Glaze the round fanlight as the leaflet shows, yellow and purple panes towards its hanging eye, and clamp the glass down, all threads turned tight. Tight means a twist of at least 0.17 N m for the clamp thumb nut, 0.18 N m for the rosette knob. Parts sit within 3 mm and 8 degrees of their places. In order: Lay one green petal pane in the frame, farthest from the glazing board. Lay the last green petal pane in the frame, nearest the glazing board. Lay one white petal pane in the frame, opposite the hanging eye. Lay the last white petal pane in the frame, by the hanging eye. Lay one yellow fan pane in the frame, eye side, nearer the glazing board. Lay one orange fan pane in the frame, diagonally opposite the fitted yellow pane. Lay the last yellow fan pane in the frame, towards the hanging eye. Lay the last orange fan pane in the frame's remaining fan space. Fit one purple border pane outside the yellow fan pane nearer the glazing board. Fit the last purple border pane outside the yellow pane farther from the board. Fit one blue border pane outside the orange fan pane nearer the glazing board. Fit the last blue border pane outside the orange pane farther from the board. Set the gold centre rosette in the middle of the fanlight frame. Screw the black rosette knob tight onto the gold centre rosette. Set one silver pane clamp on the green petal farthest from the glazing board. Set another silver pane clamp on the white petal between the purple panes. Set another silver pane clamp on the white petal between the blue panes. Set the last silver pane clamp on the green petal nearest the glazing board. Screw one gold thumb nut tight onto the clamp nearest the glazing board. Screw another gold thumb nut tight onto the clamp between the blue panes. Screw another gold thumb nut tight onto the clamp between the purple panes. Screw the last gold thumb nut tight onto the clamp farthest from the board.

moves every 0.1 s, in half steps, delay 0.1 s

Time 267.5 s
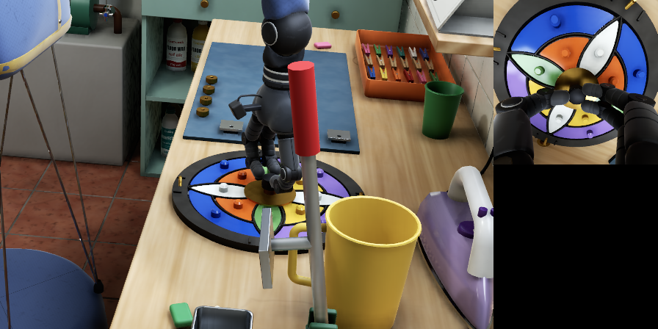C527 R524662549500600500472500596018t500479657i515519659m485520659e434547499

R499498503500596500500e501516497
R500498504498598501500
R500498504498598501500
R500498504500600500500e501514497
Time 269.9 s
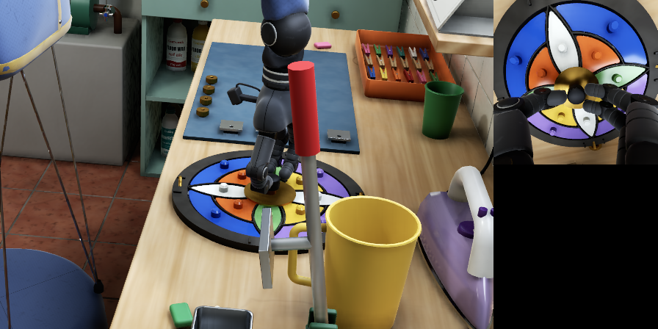C527 R525662549500600500534500594025t500475657i515523659m485523659e433549498

R499496503502404499500e502488504
R499496503500404500500
R498496501500402500500
R499496503500402500500e502490504
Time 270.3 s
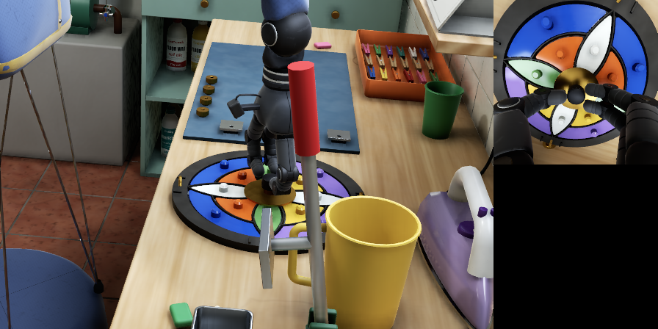C527 R525662549500600500464500593026t500474658i515524659m485524659e434546499

R499496503500402500500
R499496503500404500500e502488504
R499498503502402499500i500500501
R499498503502404499500e502486505
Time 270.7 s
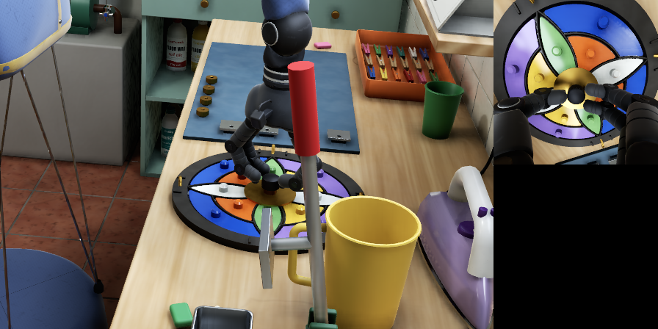C527 R525662549500600500411500546026t500475658i515524659m485524659e434543500

R497496503500402500500
R497496503499404498500t500500501m500501501
R499496503499402498500e499488503
R498496501500404500500
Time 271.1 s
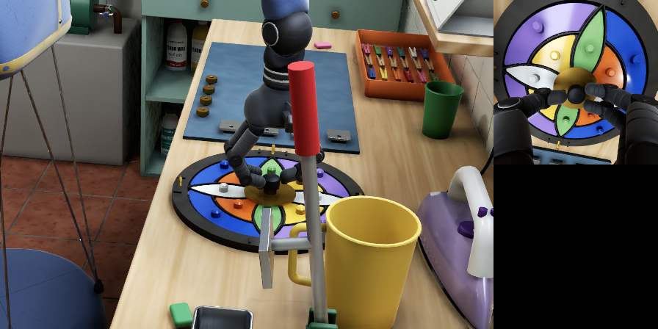C527 R525662549500600500403500476027t500474658i515524660m485524659e434540501

R499496503500404500500
R497498503500402500500e502486505
R497496503502402499500t500501500m500499500
R499496503500402500500t500503499i500498499m500498499e503482507
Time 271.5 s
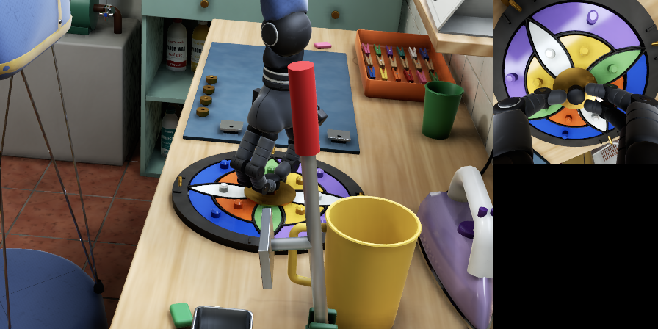C527 R525662549500600500443500418027t500474659i515524660m485524660e435536503

R498498501500404500500t500504498i500497499m500497499
R498496501500404500500t500507497i500494498m500494498e504484509
R498496501502404499500t500511495i500491497m500492497
R496496502500426500500m500492497
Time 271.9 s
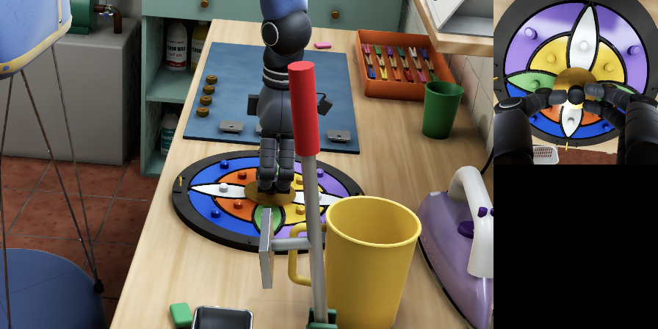C527 R525662549500600500511500401022t500477658i515521659m485522659e436532505

R497496499500500500500t500511495i500493497m500493497e502502499
R497498499500566500500t500513494i500491496m500490496e499514494
R497498499500596500500
R497498499498604501500
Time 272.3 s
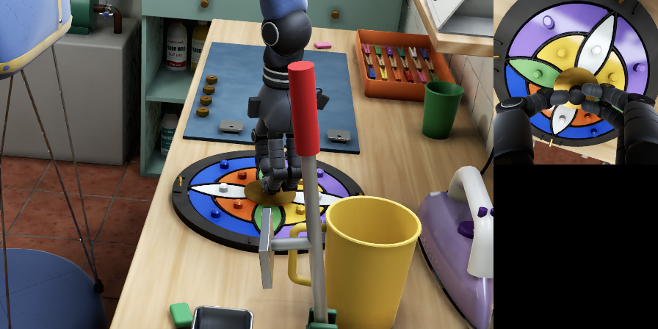C527 R525662549500600500520500402018t500479657i515519659m485520659e436531505

R497498499498602501500e497526488
R497498499500602500500
R496498500500604500500e496522491
R496498500498604501500
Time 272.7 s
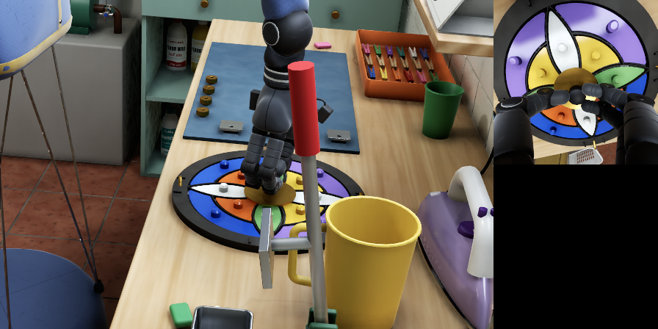C527 R525662549500600500450500414018t500479658i515519659m485520659e435536503

R496498502498602501500
R496498502500602500500e495524489
R495498502500602500500
R495498502498602501500
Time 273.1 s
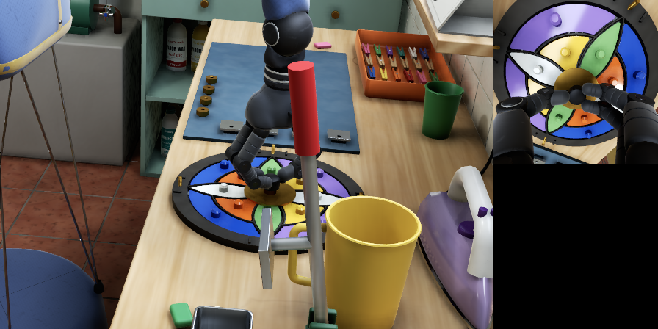C527 R525662549500600501405500470018t500479658i515519659m485520660e434540501

R495498502498602501500e499520494
R495498504498602501500
R497498503498602501500e503518497
R497498503500602500500
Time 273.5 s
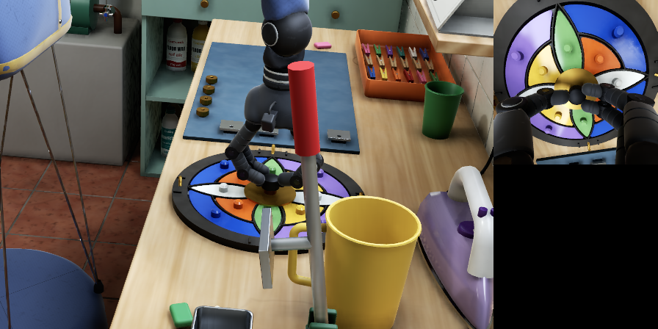C527 R525662549500600500409500542018t500479658i515519659m485520660e434543500

R497498503500602500500e498518495
R497498503500602500500
R498498505498602501500
R500498504498602501500e503516497
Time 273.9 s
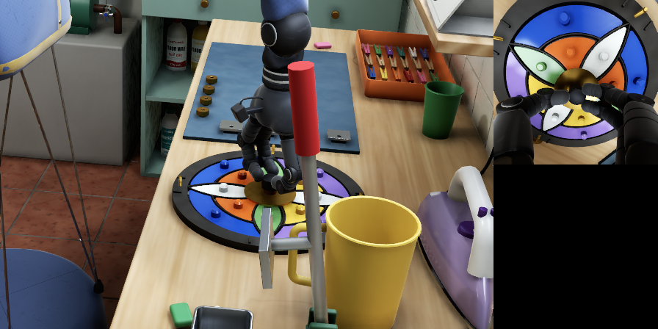C527 R524662548500600500461500592018t500479658i515519659m485520660e433546499

R500498504500602500500
R500498504500600500500
R500498504498600501500e504516498
R502498504498602501500
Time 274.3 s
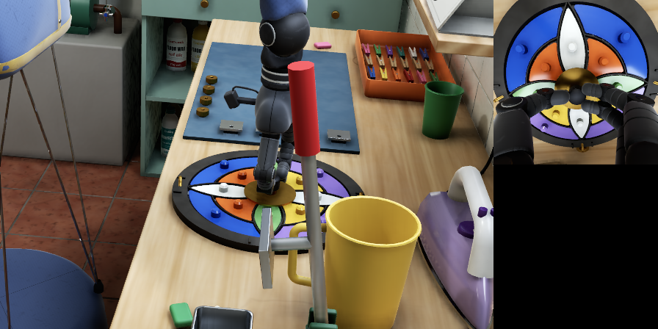C527 R524662549500600500532500595018t500479658i515519659m485520660e433550498

R502498504500604500500e501516497
R501498502500604500500
R503498501500602500500e498514496
R503498501500602500500
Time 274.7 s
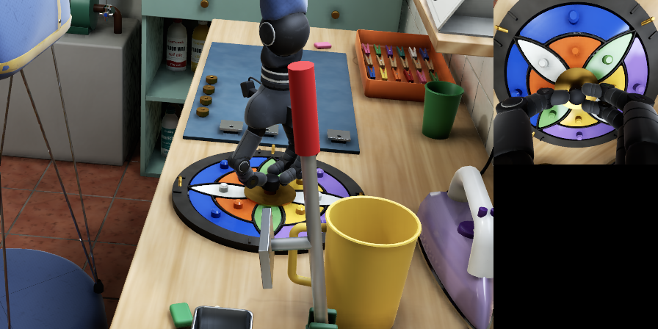C527 R524662549500600500587500549018t500479658i515518659m485520660e433552498

R503496501498586501500
R504498498498548501500m500488495
hold
R502496495
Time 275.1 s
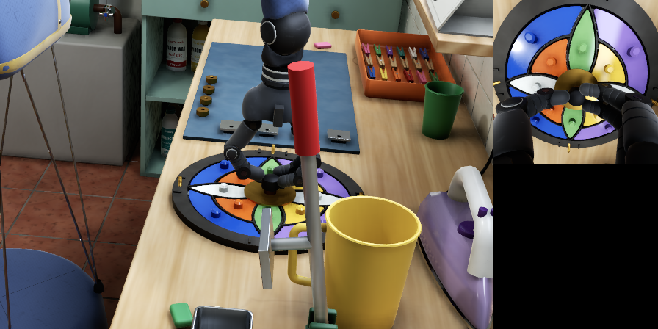C527 R524662550499600500600501497017t500479658i515515659m485522660e434554498

hold
Ri500496497m500487494
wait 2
Rt500507497i500498498m500492497
Rt500501500i500500499m500499500
Rt500499500i500502500m500501500
Rt500497500i500503500m500503500
Rt500496500i500505500m500504500
Rt500496500i500506500m500505500
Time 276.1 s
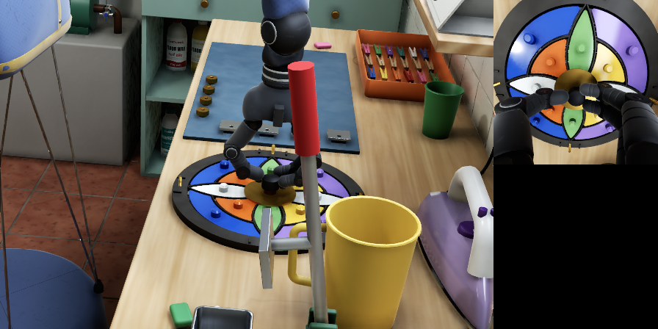C527 R524662550499600500600501497019t500477658i515515659m485523660e434554498

Ri500507501m500502500
Ri500507501
Ri500508502m500499500
hold
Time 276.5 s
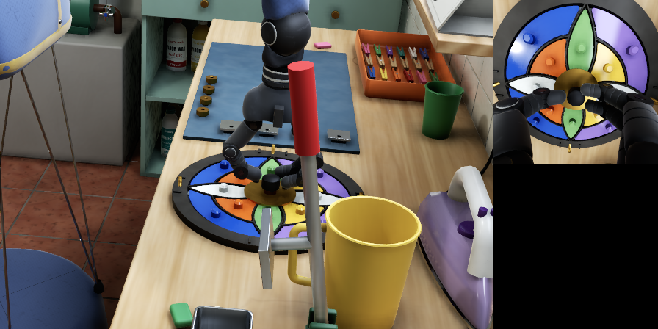C527 R524662550500600500600500497026t500473658i515517658m485527660e433554498

Ri500504501
R497496503
R497496503500502500500t500500501
hold
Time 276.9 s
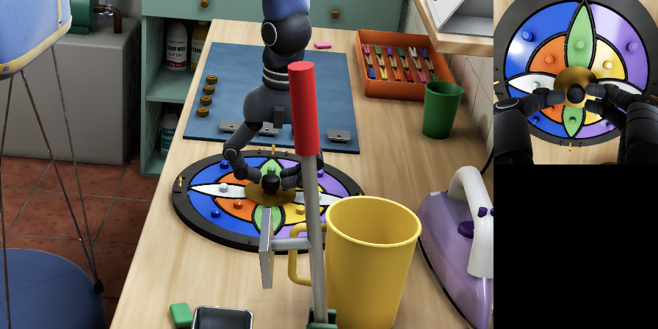C527 R524662549500600500600500496030t500473658i515524659m485526660e433554497

hold
Ri500501501
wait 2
R499488503t500495500i500506500m500505500e498488501
R500478504499498498500e497474503
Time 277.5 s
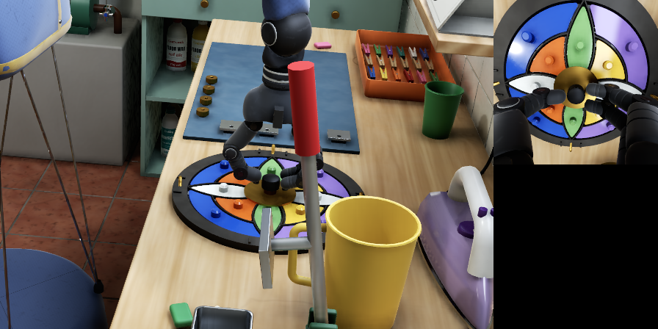C527 R524662549500600500600500495030t500473659i515525660m485526660e433554497

R500466515499490498500e502458510
R497460532500480500500i500502500e511444519
R499464560500460500500e527442530
R501472585500442500500e540458535
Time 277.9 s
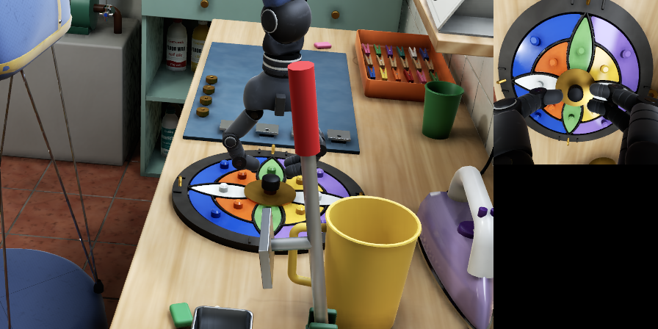C527 R524656552500600500600500502040t500468659i515531660m485530660e434545500

R500480603500428500500e550472539
R500486612501422502500e556478541
R499490615501420502500e560480545
R499496615502420499500e559482548
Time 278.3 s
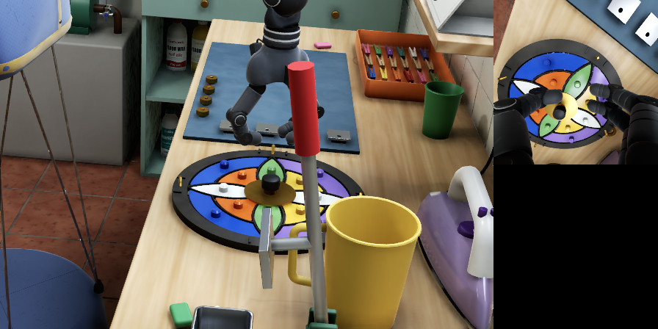C527 R525652572500600499587500550041t500468659i515531660m485531660e444537508

R499502615502420499500e561484552
R499506615503422501500e562486555
R500510607503426501500
R500516597502434499500
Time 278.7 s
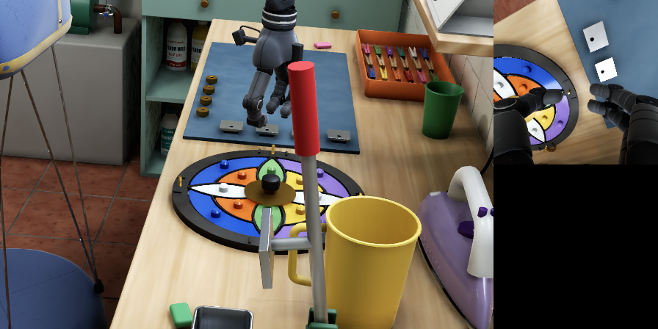C527 R525653596500600500545500589041t500468659i515531660m485531660e457532520

R498522569502452499500
R498526540502472499500
R497524519500486500500
R499518507500496500500
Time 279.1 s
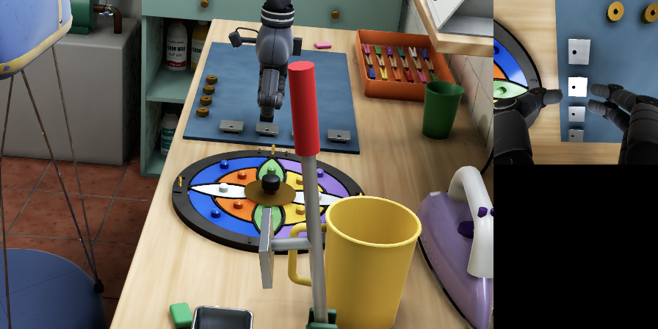C527 R525658611500600500509500600041t500468659i515531660m485531660e467533529

hold
hold
hold
hold
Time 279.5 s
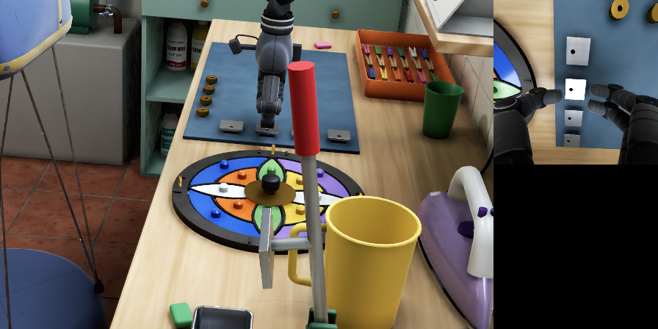C527 R525660611500600500507500600041t500468659i515531660m485531660e468534529

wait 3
R499502503
R499506503
R499512503500502500500e504510498
R499516503e504510498
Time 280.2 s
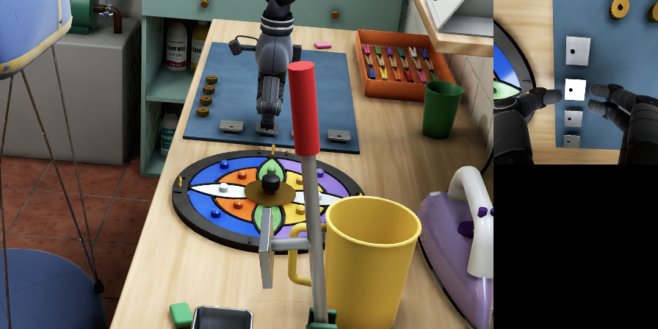C527 R525661611500600500507500600041t500468659i515531660m485531660e468535529

R499516503e504512498
R498514501e503512497
R498508501
hold
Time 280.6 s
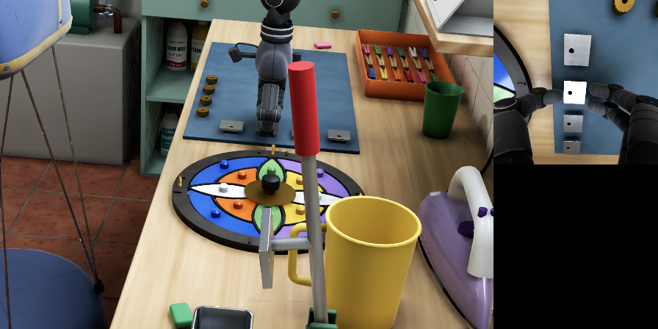C527 R525665611500600500508500600041t500468659i515531660m485531660e469536530

R499500503
Rt500506500i500496500m500496500
Ri500495500m500495500
Rt500506500i500495500m500495500
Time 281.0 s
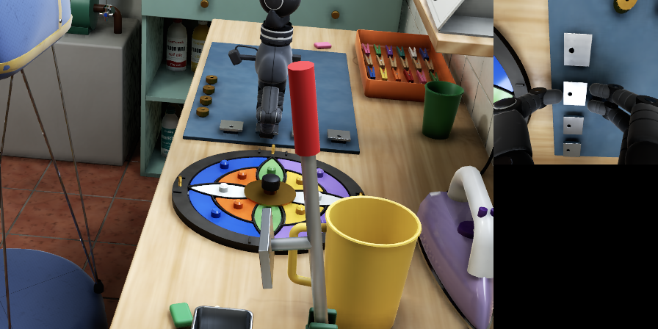C527 R525666611500600500508500600039t500468659i515531660m485530660e470537530

Ri500495500m500495500
Rt500497500i500495500m500499500
Rt500499499i500499499m500499499
Rt500502497i500498498m500498498
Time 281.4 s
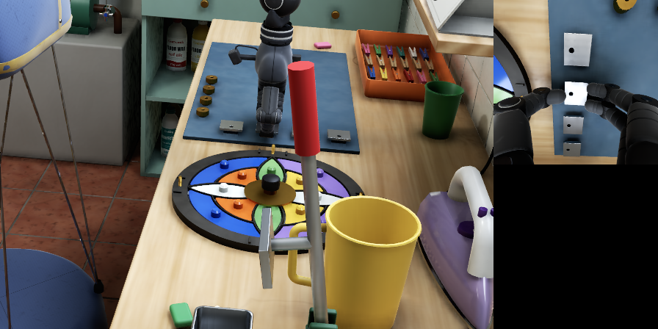C527 R525666612500600500508500600031t500472659i515526661m485526661e470537530

Rt500505497i500497498m500496498
hold
Rt500506498i500495498m500494498
hold
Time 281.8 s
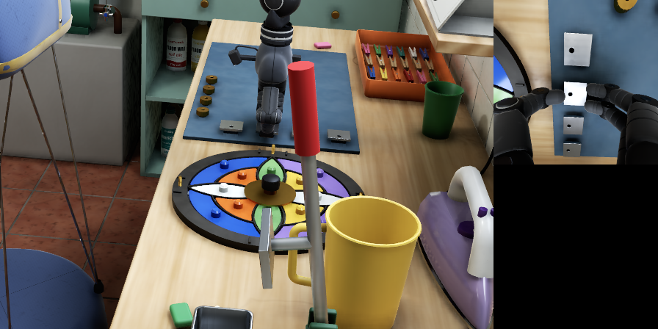C527 R525666611500600500508500600031t500472658i515525660m485525660e470537530

hold
R499494503
R499490503
R498480501
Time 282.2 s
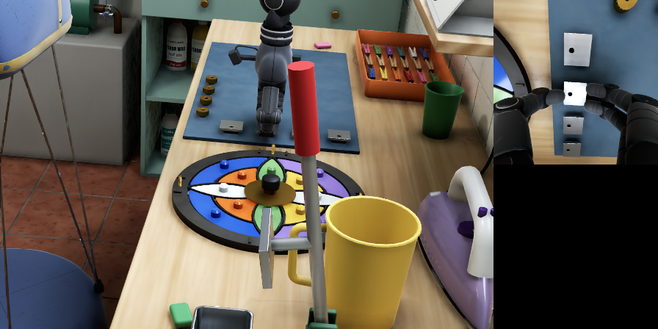C527 R525666611500600500508500600031t500471659i515525660m485525660e470537530

R497466499
R499454492
R496448477
R496454447e453478464
